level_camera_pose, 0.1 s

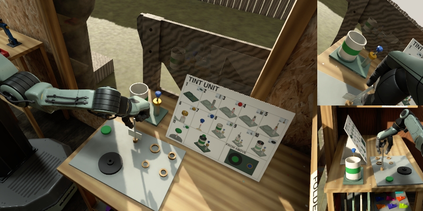R -64 628 546, 3 100 4, 57 -5 82, 10, tips 19 35 149, 21 76 150, 8 53 90, -14 48 80. Camera 770, 4 70 71, 100 -5 0
R484657387503600504557495582010t500500500i500500500m500500500r500500500

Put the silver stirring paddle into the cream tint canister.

R484658387503600504557495582010m500499499r500500499
